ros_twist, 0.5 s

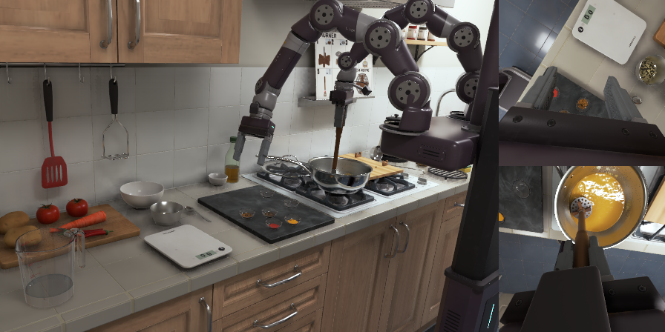R 426 4 301, 1 -1 -100, 35 -94 1, 23. L 387 464 239, -17 41 -89, 92 39 0, 70. Base. Camera -587 1306 603, 72 -63 -29, -64 -77 6

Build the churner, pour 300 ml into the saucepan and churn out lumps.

right_twist: {linear: {x: -0.054, y: -0.058, z: -0.004}, angular: {x: 0.01, y: 0.00, z: -0.85}}
right_gripper: {position: 0.000}
left_twist: {linear: {x: 0.001, y: 0.001, z: -0.001}, angular: {x: 0.00, y: 0.00, z: 0.00}}
left_gripper: {position: 0.070}
cmd_vel: {linear: {x: 0.000, y: 0.000}, angular: {z: 0.000}}
